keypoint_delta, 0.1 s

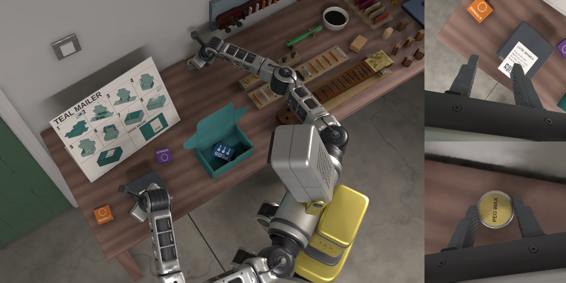R -65 1596 1152, -42 86 28, 56 0 83, 48. L -219 1406 474, -37 90 24, 54 0 84, 45. Base. Camera 1638, 1 90 44, 100 -1 0

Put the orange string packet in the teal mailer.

R500500500502500503497500496 L459539497522498516495499514 B500500500
